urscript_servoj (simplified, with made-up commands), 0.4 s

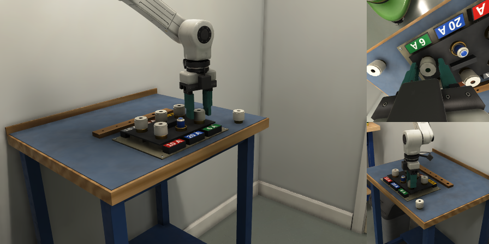R joints -3 96 134 132 -62 -54 94, 498 -162 57, 0 0 -100, 76 65 0, 47. Torso joints 524. Base. Camera 334 826 373, 20 -93 -32, -98 -20 -3
servoj([-0.0573, 1.6815, 2.3435, 2.3013, -1.0827, -0.9375, 1.6441])
rq_move(127)
set_torso([0.524])
set_base([0.000, 0.000, 0.0000])

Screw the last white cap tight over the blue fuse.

servoj([-0.0746, 1.7131, 2.2801, 2.3456, -1.1385, -0.9743, 1.5589])
rq_move(118)
set_base([0.000, 0.000, 0.0001])
